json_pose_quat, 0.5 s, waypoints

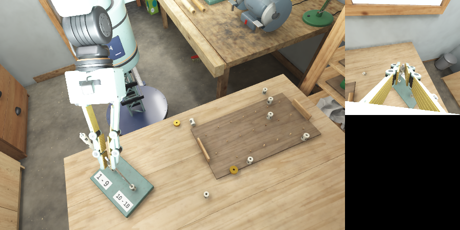R 794 -89 283, 62 -25 -75, -37 -93 0, 16. Camera 1100 46 805, -57 12 -81, 36 93 -12
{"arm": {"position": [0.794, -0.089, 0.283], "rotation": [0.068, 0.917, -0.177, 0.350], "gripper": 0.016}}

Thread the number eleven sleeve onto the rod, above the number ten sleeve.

{"arm": {"position": [0.794, -0.089, 0.201], "rotation": [0.068, 0.917, -0.177, 0.351], "gripper": 0.000}}
